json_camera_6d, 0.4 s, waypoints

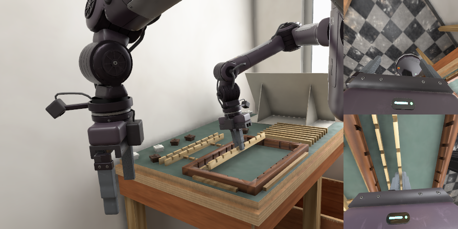R 253 120 1129, 21 97 9, 71 -9 -70, 7. L -85 123 511, 8 97 22, 8 -22 97, 110. Base. Camera 462, -8 -97 -22
{"right": {"position": [0.253, 0.120, 1.129], "rotation": [0.674, -0.210, 0.708, 0.708, -0.091, -0.700], "gripper": 0.007}, "left": {"position": [-0.085, 0.123, 0.511], "rotation": [-0.993, 0.060, 0.099, 0.083, -0.222, 0.972], "gripper": 0.110}, "base": [0.000, 0.000, 0.000]}

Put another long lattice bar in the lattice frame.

{"right": {"position": [0.253, 0.125, 1.128], "rotation": [0.673, -0.210, 0.709, 0.708, -0.090, -0.700], "gripper": 0.000}, "left": {"position": [-0.085, 0.123, 0.511], "rotation": [-0.993, 0.060, 0.098, 0.083, -0.222, 0.972], "gripper": 0.110}, "base": [0.000, 0.000, 0.000]}
